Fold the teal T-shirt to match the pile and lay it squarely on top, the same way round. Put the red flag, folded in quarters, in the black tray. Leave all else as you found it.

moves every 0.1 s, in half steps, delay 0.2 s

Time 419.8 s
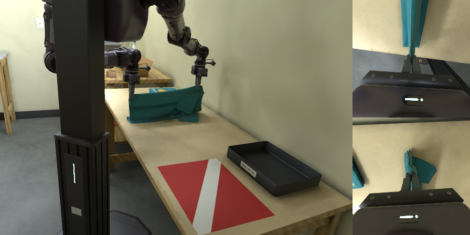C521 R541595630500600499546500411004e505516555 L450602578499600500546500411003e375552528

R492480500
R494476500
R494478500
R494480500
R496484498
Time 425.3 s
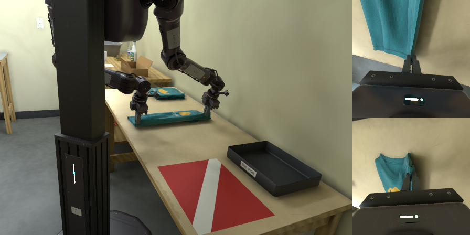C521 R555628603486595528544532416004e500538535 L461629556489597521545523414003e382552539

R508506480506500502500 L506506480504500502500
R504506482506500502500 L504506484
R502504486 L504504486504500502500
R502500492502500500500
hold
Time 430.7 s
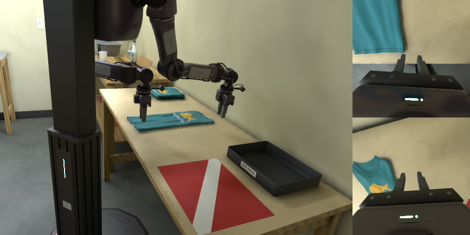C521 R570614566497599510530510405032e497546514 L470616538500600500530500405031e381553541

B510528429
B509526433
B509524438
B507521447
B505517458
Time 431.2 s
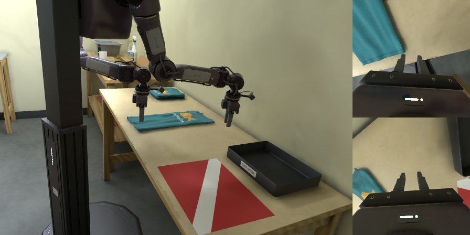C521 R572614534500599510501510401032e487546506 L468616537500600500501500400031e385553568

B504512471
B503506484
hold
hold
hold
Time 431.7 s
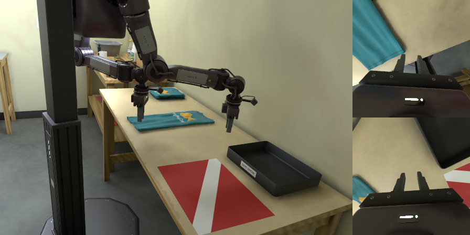C521 R570614522501599510489510401032e483546504 L468616537501600500489500401031e388553575

hold
hold
hold
hold
hold
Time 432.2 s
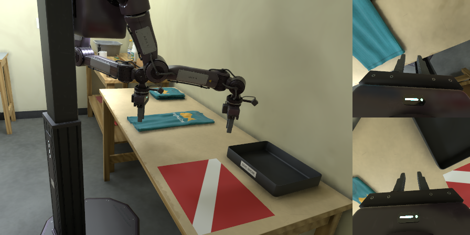C521 R571614522501599510489510401032e483546504 L468616537500600500489500401031e388553575

R490498506500490500528 L498498514500504500528
R482498512500480498500 L499496530500510500500
R478498516500476498500 L499498538500512500500
R478496518500474498500 L497498540500512498500
R478498518500474498500 L499498538500512498500
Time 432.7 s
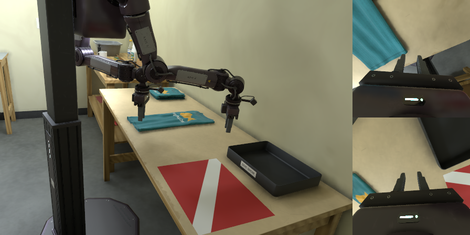C521 R569614523501599510497510401032e481547504 L468616540500600500485500401031e387553576

R478498520500472498500 L501498540500512500500
R476498520500470498500 L503496542500512500500
R474500520498470498500 L503498542500514500500
R474498522498470498500 L503498542500514500500
R472498523500470498500 L505498542500514498500
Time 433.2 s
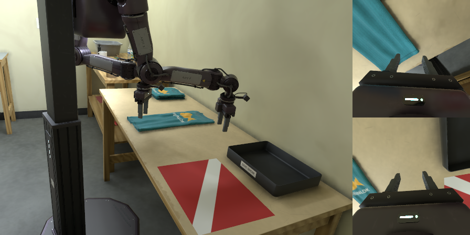C521 R563614528500599510523510403060e477549502 L469615551501600500474500404059e383552578

R470498525500468498500 L505498542500514498500
R470500523500468498500 L505498542500516500500
R470500523500468498500 L507498540500516500500
R468500525500466498500 L509498542500516498500
R467498527500464498500 L511498542500516498500
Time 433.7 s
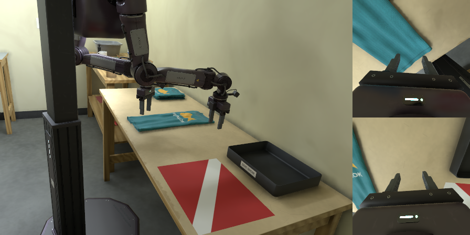C521 R555614535499600509554508416060e471550500 L471615564501600499458500409059e381552576

R467498527500466498500 L511498540500516500500
R465500527500466498500 L513500538500516500500
R465500527500466498500 L515498536500514498500
R463500527500466498500 L513498536500514498500
R463498529500464498500 L515500534500516500500
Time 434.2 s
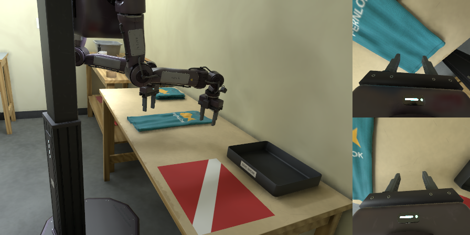C521 R547614542498600508577507436060e467551499 L474615575501600498446499416059e383552575

R463500529500464498500 L517500532500516500500
R465502529500466498500 L517500532500516500500
R465502529500466498500 L517500532500516498500
R463502529500466498500 L517502532500516498500
R461504529500468498500 L517502530500516500500
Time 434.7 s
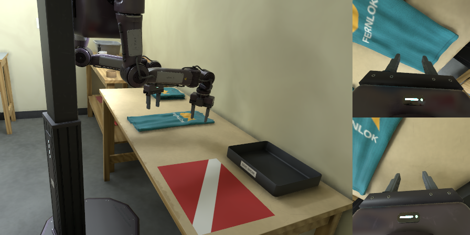C521 R537615551497600507595505469060e463552497 L480615585501600498433499426059e390553575

R461504529500468498500 L517502528500514500500
R463504529500468498500 L519502528500514498500
R463504531500468498500 L519504528500514498500
R463506529500468498500 L520504526500514500500
R463506529500470498500 L520504524500514500500
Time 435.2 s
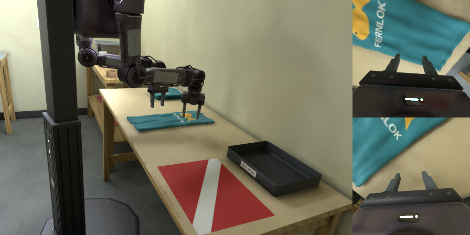C521 R528616558498600506600503497060e461552495 L485616593502600497423500436059e395552576

R465504527500472498500 L520504522500514498500
R465504527500472498500 L520504520500514498500
R467506527500474498500 L518504520500512500500
R468506525500474498500 L518504518500510500500
R470504525500476500500 L518504516500510498500
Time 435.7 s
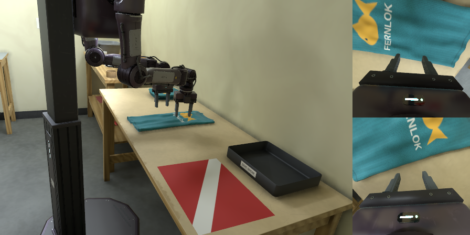C521 R517618568498600504596501529060e462552495 L491618601502600497415500448059e404551580

R474502524500478500500 L516502512500510498500
R482500514 L508500508
R494500502500496500500 L500500502500502500500
hold
R498498498
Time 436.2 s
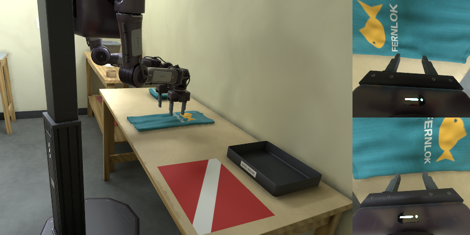C521 R511619573498600504589500545060e463552496 L495619604502600496411500454059e408550582

hold
hold
L500498500
R500500498
hold
hold
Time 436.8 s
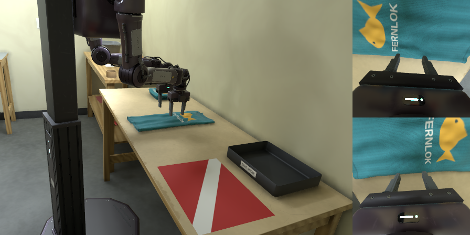C521 R511619573498600504589500546060e463552496 L496619604502600496411500455059e408550582

hold
R500506500 L500508502
R502516500 L500518504
R504526500 L500526508
R506534502500500498500 L502534508
R506538502 L502538510
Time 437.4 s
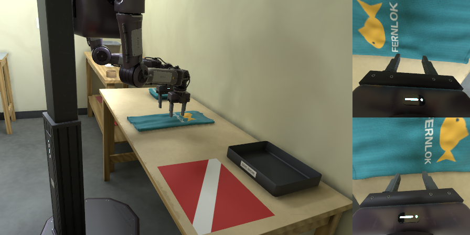C521 R512621573498600504589500546060e463552496 L496621605502600496411500455059e409550583

R506536502 L502536510
R504528500 L500528506
R502518500 L500518504
L498508502
R498500498
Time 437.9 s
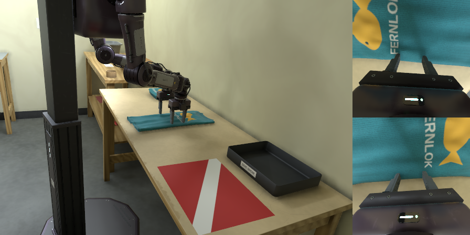C521 R514631574498600503589500546060e467551499 L497631607502600496411500455059e413548586

hold
hold
hold
R498500500
R498502500 L500502498
R498504500
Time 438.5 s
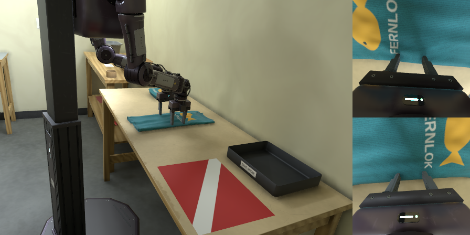C521 R514632574499600504589500546060e467551499 L497632608502600496411500455059e413548586

R498506498 L498500498
R498506498 L498500500
R500506500 L498502500
R500506500 L498502500
R498506500 L498502498
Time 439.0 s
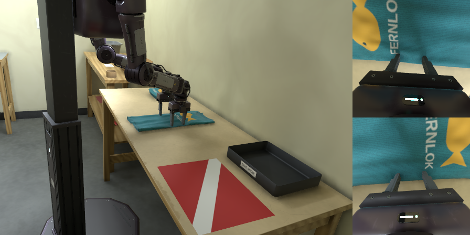C521 R514634574499600504589500546060e468551499 L497633608502600496411500455059e414548586

L498504498
L498504498
L498504500
hold
R498506498 L498502500
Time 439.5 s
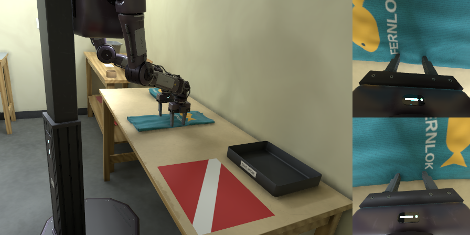C521 R514634574499600504589499546060e468551500 L497634608502600496411500455059e414548587

hold
hold
hold
L498502500
R498504498 L498504500
hold
L498504500
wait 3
R498506500500500500494 L498506500500500500495
L498504500
R498504498
hold
R498506498
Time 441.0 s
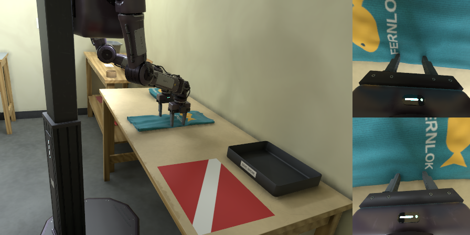C521 R514634574499600504589499545060e468551500 L497635608502600496411500455059e415547587

hold
R498506498500500500495 L496506498502500500495
R498504498
R496504498500500500495 L496504498500500500494
R498506498
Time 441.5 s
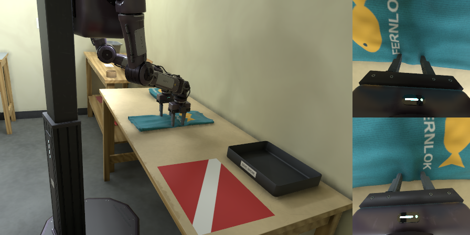C521 R514634574499600504589499546050e468551500 L497635608502600497411501455050e415547587

R498506496498500502494 L496506500500500502495
hold
R496506498500500500495 L496504498500500500494
hold
R496506496500500500494 L496504498500500500495
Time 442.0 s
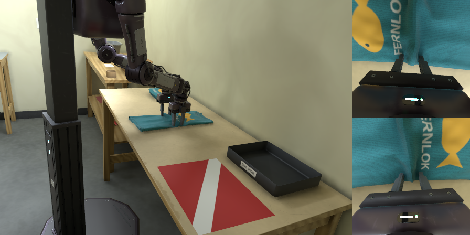C521 R514634574499600504589500546040e468551500 L497635608502600497411500455040e415547587

hold
R496506496498500502494 L496506498500500500494
hold
R498506496500500500495 L496506500500500502494
hold
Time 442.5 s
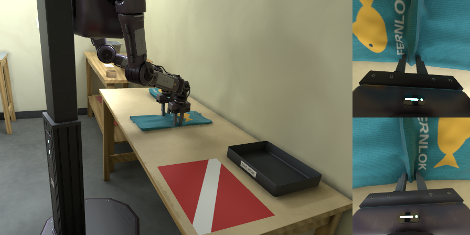C521 R514634574499600504589499545025e468551500 L497635608502600497411501455025e414548587

R496506496500500500494 L496506498500500500494
hold
R498506496498500502492 L496506498500500500492
R498506496498500502492 L496506498500500500492
hold
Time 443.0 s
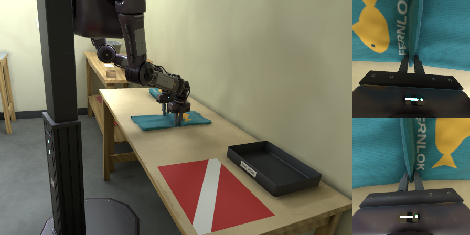C521 R514634574499600504589499546010e468551500 L497635608502600497411500455009e415547587

hold
R496508496
L496508498
R496506496
hold
hold
L496506498
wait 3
R496508496 L496508498
hold
hold
R498506496
L496506498
hold
R496508496
